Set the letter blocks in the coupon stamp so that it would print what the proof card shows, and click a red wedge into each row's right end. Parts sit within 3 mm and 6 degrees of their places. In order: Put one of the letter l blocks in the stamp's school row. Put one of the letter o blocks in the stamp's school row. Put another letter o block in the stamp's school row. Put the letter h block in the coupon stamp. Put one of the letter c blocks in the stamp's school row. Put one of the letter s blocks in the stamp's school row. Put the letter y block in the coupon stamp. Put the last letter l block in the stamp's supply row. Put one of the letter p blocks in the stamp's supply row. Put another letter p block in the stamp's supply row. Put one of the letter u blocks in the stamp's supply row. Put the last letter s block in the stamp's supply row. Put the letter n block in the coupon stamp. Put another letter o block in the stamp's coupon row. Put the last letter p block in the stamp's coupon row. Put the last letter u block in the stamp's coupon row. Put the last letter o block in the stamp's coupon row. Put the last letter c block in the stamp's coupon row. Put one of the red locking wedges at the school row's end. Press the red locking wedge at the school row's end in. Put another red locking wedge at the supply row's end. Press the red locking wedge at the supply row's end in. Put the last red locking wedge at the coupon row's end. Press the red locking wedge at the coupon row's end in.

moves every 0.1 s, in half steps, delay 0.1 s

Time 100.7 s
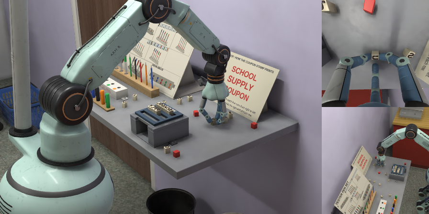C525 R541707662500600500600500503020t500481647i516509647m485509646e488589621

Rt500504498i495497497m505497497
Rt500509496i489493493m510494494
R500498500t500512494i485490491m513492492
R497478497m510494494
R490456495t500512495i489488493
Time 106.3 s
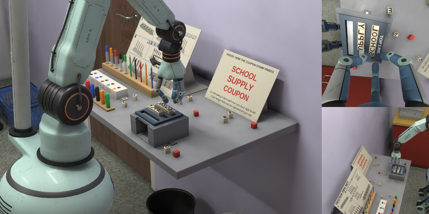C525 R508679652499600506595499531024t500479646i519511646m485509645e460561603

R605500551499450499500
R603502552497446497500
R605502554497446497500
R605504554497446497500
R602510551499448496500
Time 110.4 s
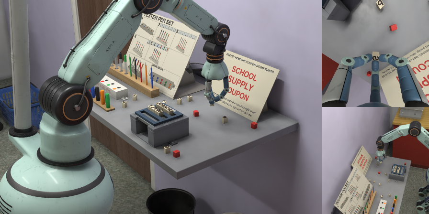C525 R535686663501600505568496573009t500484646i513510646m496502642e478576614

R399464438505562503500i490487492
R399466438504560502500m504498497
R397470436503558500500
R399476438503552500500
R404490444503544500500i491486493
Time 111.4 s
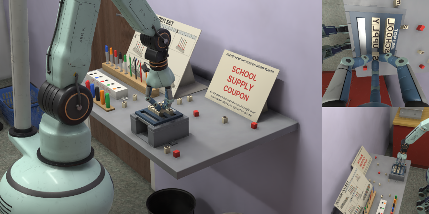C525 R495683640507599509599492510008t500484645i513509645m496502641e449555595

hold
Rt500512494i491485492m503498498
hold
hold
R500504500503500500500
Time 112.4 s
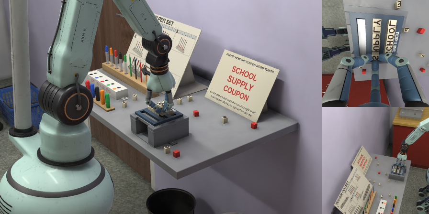C525 R495685641505599515599493512009t500484646i514508645m496502641e451556595

R499510501
R497508500
R497504500
R497504500498500504500t500513494m501499499
R500506503495500507500
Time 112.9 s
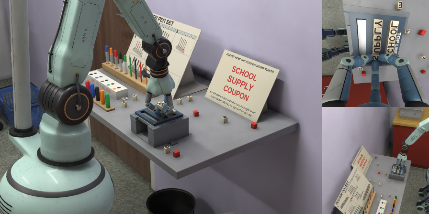C525 R494687641504599515599494513009t500484646i514508645m496502641e452556596

R501508504494500508500
R500510506494500508500t500511494
R500508503497500505500
hold
hold
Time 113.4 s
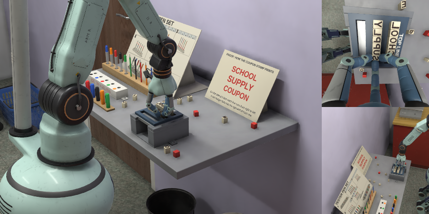C525 R495689641499599512599500512009t500484645i514509645m496502641e456558599

Rt500510495i491488493
Rt500504498i497494498m500499500
Rt500499500i501500500m499500500
Rt500497500i502501500m497501500
Rt500497500i503501500m497502500
hold
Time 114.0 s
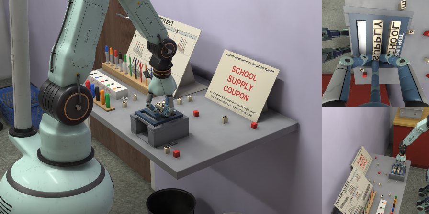C525 R494689641499599512599500513013t500481645i515510645m494503641e456558599

R501500501
R507484505
R516466509499500501500i503500501
R553468523497502500500m496503501
R593484540494504500500t500499501m493504504
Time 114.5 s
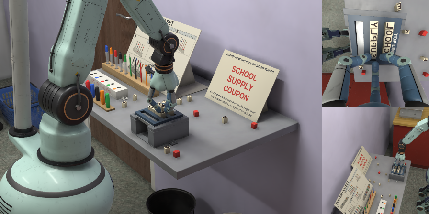C525 R500684644499599511599500512017t500480646i518510646m492504641e456558598

R615496550494506500500t500498501m491505504
R620500553493506498500i501501501m493504504
R618502550493506498500m495503502
R615504550493508498500
R616510549495508497500m498501501
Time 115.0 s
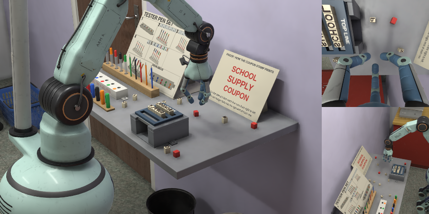C525 R532683657499600504600501506026t500478646i519511647m482510646e475572611

R615520550495506497500
R587544540496504498500m499501500
R554570524497504497500
R525570510
R508554503500502497500
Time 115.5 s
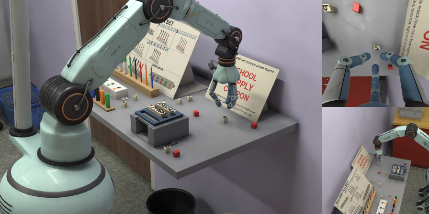C525 R552696665499600500600501502028t500478647i519511647m481511646e490591620

R500530500
hold
R497502500
hold
R500502500
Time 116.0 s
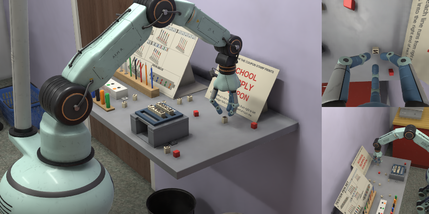C525 R552700665500600500600500501028t500478647i519511647m481511646e491593621

R500514500500502500500
R500528500500504500500
R500532500
R500528500500502500500
R500518500
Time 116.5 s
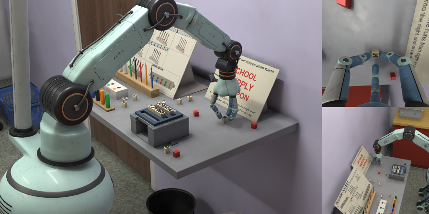C525 R552706665500600500600500499028t500478647i519511647m481511646e493596622

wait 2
R500500500t500503500i497498500m502498500
Rt500505500i496497500m504498500
Rt500505500i496497500
Rt500505500i496497500m504498500
Rt500502499i497498498m501499499
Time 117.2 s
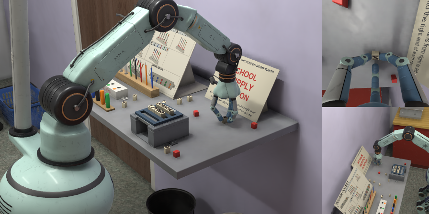C525 R552707665500600500600500499020t500482647i516509647m484509646e493597622

Rt500506497i491494495m507496496
Rt500511494i486491491m512493493
Rt500513494i485489491m513492493
R500498500
R497478500i489486492m505497497
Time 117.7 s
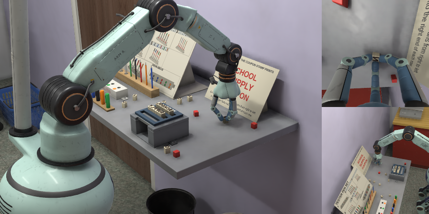C525 R552707665500600500600500499009t500484646i511511645m494503641e493597622

R492454500t500511495i491487494m503499499
R462434497501498499500t500508497i495488496m500501501
R428426489501496499500t500508496m500501500
R402430481503496497500t500509496i493487495m501499499
R390442473503496497500t500511495i491487493m503498498
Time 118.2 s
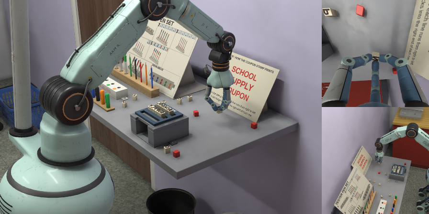C525 R541692664502600502600498501010t500484646i512510646m494504642e481579617

R384452470503496497500t500512494i489485492m505497497
R384456467503494497500i489485491
R381458467504494499500
R383462468504494499500t500513494i489484491
R380468468504496499500
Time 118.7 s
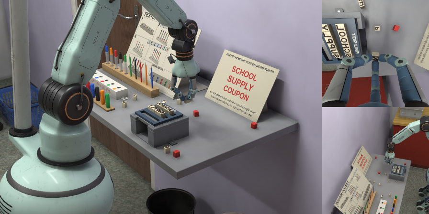C525 R510680656505600506600494505009t500484646i513509646m495503641e457560603

R378474469503496500500
R388496474503496500500
R400518482501496499500
R431532492t500512494i490484491m503499498
R467536500
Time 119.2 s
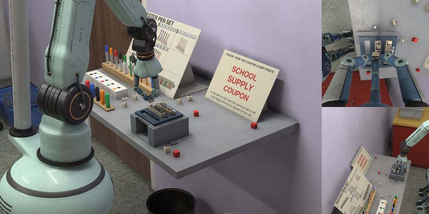C525 R480678650508599509599491509009t500484646i513509646m495503641e443554593

R489528502
hold
R499502499501500501500
R500500500
Ri490483492m502499499
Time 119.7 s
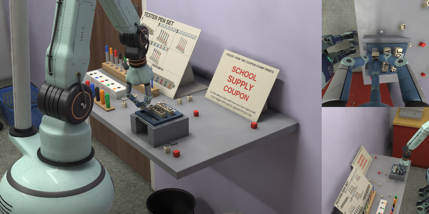C525 R478683650507599509599492509009t500484646i513509646m496503641e445554596

hold
hold
R500504500501498501500
R499508501503496503500
R500510503504496502500i488485491m500499500
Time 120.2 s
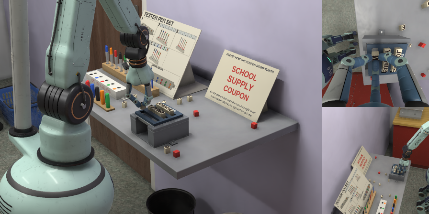C525 R478683650506599510599493510009t500484646i515508647m496503641e445555596

R501512501504496502500
R501510501504496502500
R500510503
R499508501i488486491m499500500
R496504498
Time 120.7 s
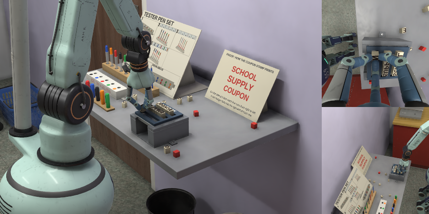C525 R478686651505599513599494513009t500484646i515508647m496503641e447555598

R496504498499500501500
R499506501495500507500
R500508506495500510500t501514493i488484491m501499500
R501510507494500508500
R501508504495500507500t501513494
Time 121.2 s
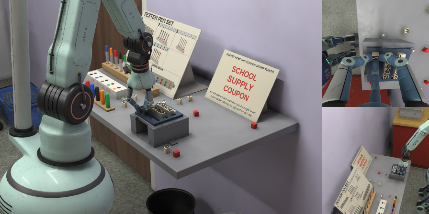C525 R478688651500599511599499512009t500484646i514509646m495503641e449557601

hold
hold
hold
Rt500509496i492488494m501500500
Rt500503499i497496498m501500500
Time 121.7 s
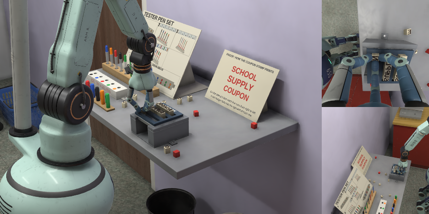C525 R478689652498600509599501512009t500484646i513509646m495502641e450557602

Rt500499500i501500500m499501500
Rt500497500i503501500m497502500
Rt500495500i504502500m495503500
Ri504502500
R500502500t500498500i504502501
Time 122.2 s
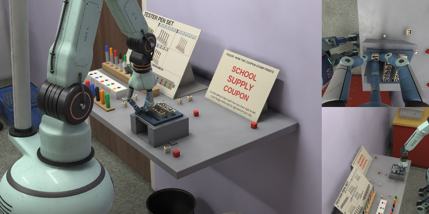C525 R478688652498600509599501513016t500479647i515510646m492505642e450557602

Ri505502501
R501498501
R501474501i505503501
R504452507500498500500i505503501
R523456541499492501500i501501501m497502502
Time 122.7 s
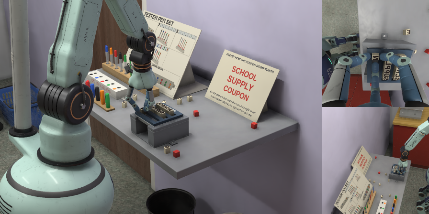C525 R478685652498600509599501513021t500478647i519512646m490506642e448556598

R548470580499484501500i499499500m494503503
R561488604499480501500m493504504
R565496611500478503500
R565500608500478503500i500499500m496502502
R565502608501476501500m498502501
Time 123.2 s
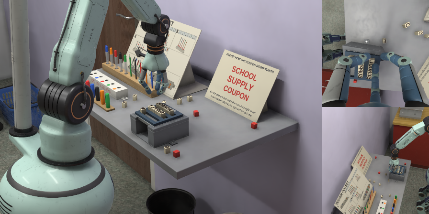C525 R492679675495600507596503529026t500478647i519512646m483509646e459565615

R565506611501474501500
R565512611500474500500m499501500
R562524605500478500500
R557540597501480501500
R539566564503482500500
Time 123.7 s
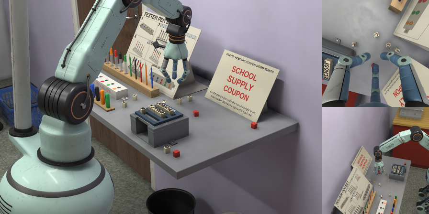C525 R509682704491600504587505549028t500478647i519511647m481511646e472589637

R518586529501486499500
R504574507501492499500
R500552500
R500526500
hold
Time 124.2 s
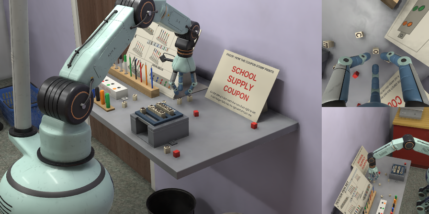C525 R513700710491599504582506557028t500478647i519511647m481511646e476600642

hold
hold
R501516499
R501532501
R501536501
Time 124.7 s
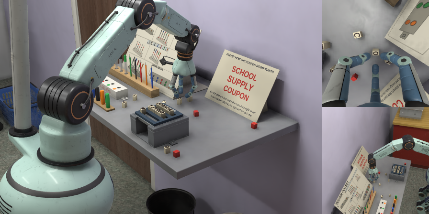C525 R513704710491599504582505557028t500478647i519511647m481511646e477602643

R500526500
R499516499
hold
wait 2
Rt500505500i496498500m504498500
hold
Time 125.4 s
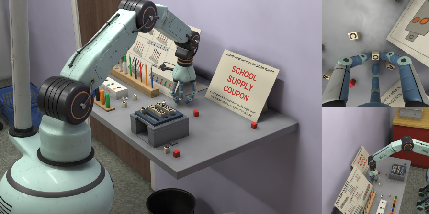C525 R513707710491599504582505557028t500478647i519511647m481511646e477603644

Rt500505500i496498500
Rt500504500i496497500m504498500
Rt500505498i494496497m504497498
Rt500509495i489493493m510494494
Rt500512493i485490490m513492492
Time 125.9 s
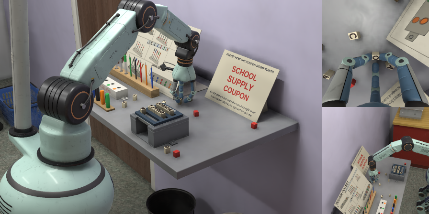C525 R513707710491599504582505557016t500484647i515510647m488507645e477603644

Rm510494494
R500488497t500512495i489487493m506496497
R497464494t500512495i489486493m504498498
R487442474503506500500t500508497i494488496m500500501
R473430443503512500500i494487495
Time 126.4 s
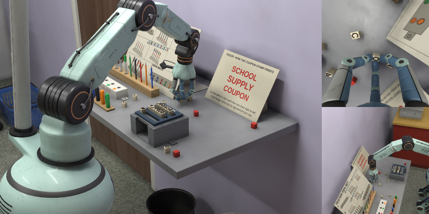C525 R513702709491599505582505557009t500485646i512511645m495503641e475597641

R462428416503518500500i494487495m501500500
R456438403504522499500m502500499
R452448398504524499500t500510495i492487494m503499498
R452456398503524500500
R449458395504526499500i491486493
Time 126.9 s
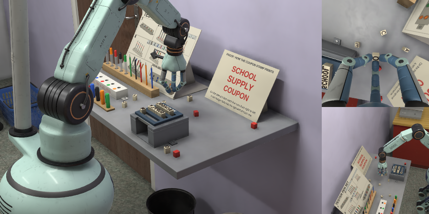C525 R501686686494599511592501540009t500485646i513510646m495503642e464570619

R450462397504526499500i492486493
R449466395503526500500
R448472394501524499500
R449486401501520499500
R451506412501516499500
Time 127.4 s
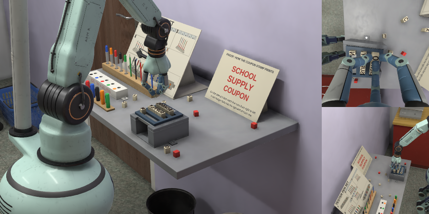C525 R487677658499599517598498518009t500484647i514509646m495503641e447555595

R464526439500512500500t500511495i491486493
R480536472
R492530494499502501500
R497514500
hold
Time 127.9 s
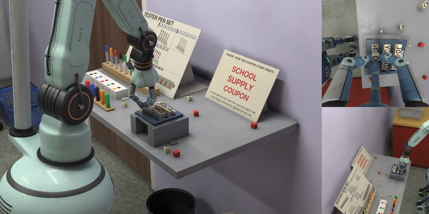C525 R480683647501598518599497510009t500484647i514509646m496503641e445554593

hold
R499504501i491485493m501500500
R500508503501502499500
R500510500503502500500
R500510500504502502500
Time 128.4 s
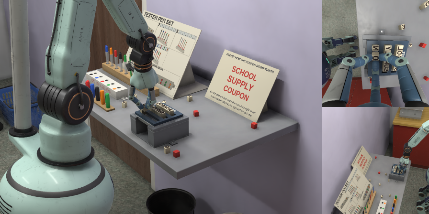C525 R480684647501598518599497510010t500484647i515508646m496503641e446554594

R500512500t500510495i490489493m501499499
R500512500500502500500
R499510501i491489493m499500500
R497506500
R496504498i490488493m500500499
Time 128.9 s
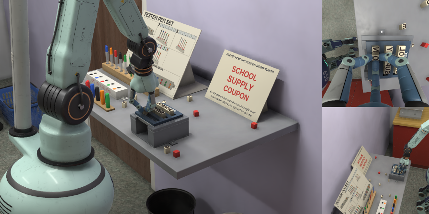C525 R480687647501598519600498508010t500484646i515509646m496503641e448555596

R497504500498500504500t500513494i488487492m503498498
R498506504495500507500t500513493i487486491m504497497
R501510504494500508500i487485491m503498498
R501510504494500508500i488485492
R500504503497500505500t500512494i488484491
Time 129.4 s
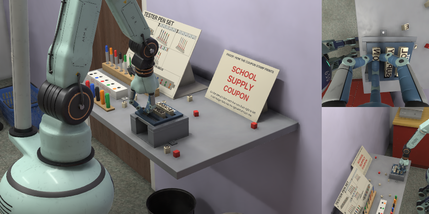C525 R480689648496599516600503508009t500485646i515509646m496503641e451557599

hold
R500502500
hold
hold
Rt500510495i489490493m502499499
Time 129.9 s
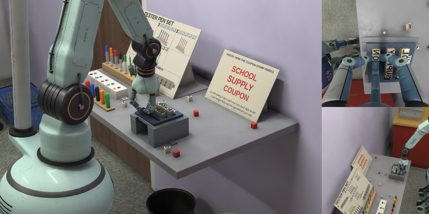C525 R480689648495599516600504508009t500485646i514509646m496503640e451557599

Rt500504499i496495498m501500500
Rt500499500i501500500m499500500
Rt500497500i503501500m497501500
Rt500496499i504502500m496502500
hold
Rt500498500
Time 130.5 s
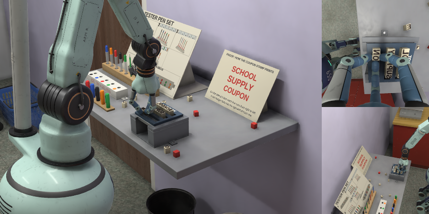C525 R479689648495599516600504508014t500481646i516510645m493504641e451557599

Ri504502501
R501498501i505502501
R501478501499490501500
R504456504499478499500i505502501
R519456518499448499500t500499500i500500501m496503502
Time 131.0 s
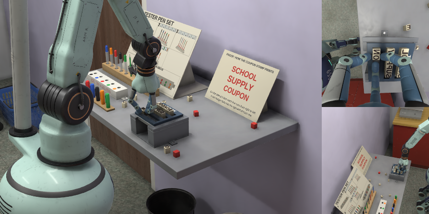C525 R480686648494599515599504513019t500480646i520512646m492505641e449555596

R535468536497418497500m493504504
R546484545499404496500t500499500i498499500m492505504
R547492546500400494500m493504504
R542498540500400494500t500499500
R540500539503398495500m497501501
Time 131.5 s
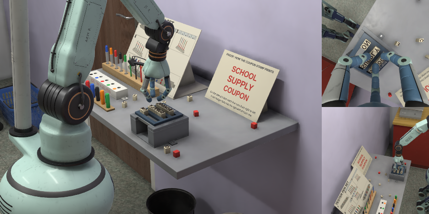C525 R490679658489599507560501580026t500479646i519511647m483510646e456560605

R539502538504402496500
R538502536504402496500
R536504537504400496500
R536506537504400496500
R538510536506400497500
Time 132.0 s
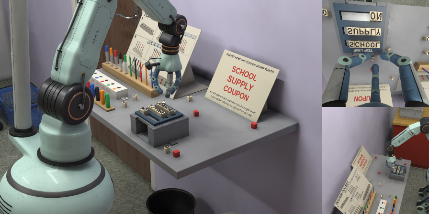C525 R500680667490599499470498595028t500478646i519511647m481511646e463567614

R536518535507402499500
R532532530507400499500
R524546524506402500500
R515556514504408502500
R505562506505416503500
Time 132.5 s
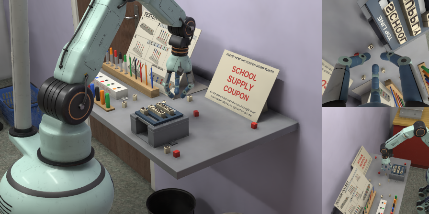C525 R509688675492600496406494533028t500478646i519511647m481511646e470576623

R500556500504442502500
R499546499503468500500
R499526499501486499500
R500508500
hold
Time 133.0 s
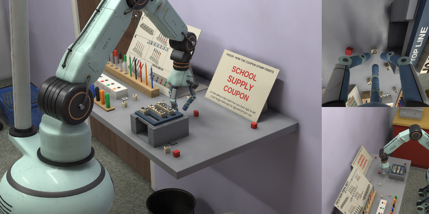C525 R509700675493600495400492495028t500478646i519511647m481511646e473580627

hold
R501516501500498500500
R500530503500496500500
R499534501
R500526500
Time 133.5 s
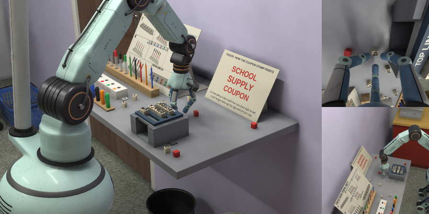C525 R509704676493600495400493493028t500478646i519511647m481511646e474583629

R500516500
hold
hold
hold
R499502499
hold
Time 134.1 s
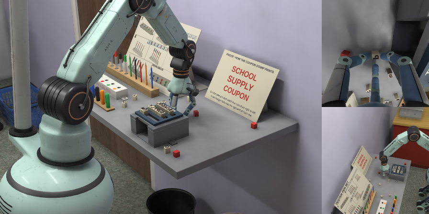C525 R509707676493600495400493493028t500478646i519511647m481511646e475584630

R499502501
hold
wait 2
Rt500504500i496497500m503498500
hold
Rt500504500i496497500m503498500
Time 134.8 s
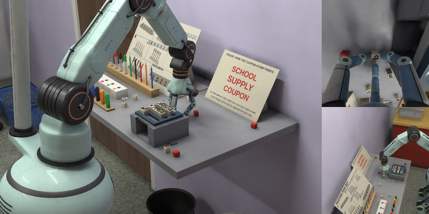C525 R509707676493600495400493493024t500480646i518510647m483510646e475584630

Rt500504500i496498500m504498500
Rt500502499i497498498m502499499
Rt500506497i491494495m507496496
Rt500510494i486490491m512493492
Rt500512494i486490491m512493492
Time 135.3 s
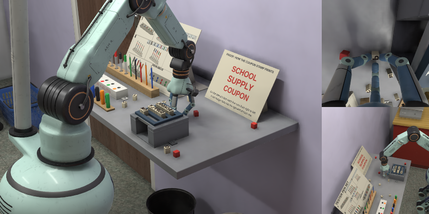C525 R509707676493600495400493493015t500483646i513509646m489506644e475584630

R501486499500504500500m509495496
R501460499500512500500i490487493m504498499
R504434496499536501500t500511495i491487494
R509420495499570501500t500507497i496489497m499501501
R508420490499594501500t500508497i495488496
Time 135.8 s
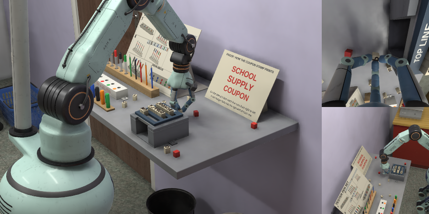C525 R509697675492600496401492514008t500484645i511510645m495502641e472578624

R502428482498600504500t500510496i493487494m501500499
R492440473498602504500t500511495i491487493m504498498
R482454465500602503500t500512494i490486492m505497497
R475464458500602503500m504498498
R471472456500600503500m502499498
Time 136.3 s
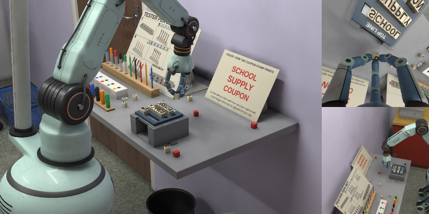C525 R507681669490599506453490588008t500483646i512509646m496502641e465566612

R469480453500602503500
R466484453500602503500
R466488453500600503500
R463490453500600503500i491485492
R457492450501602501500
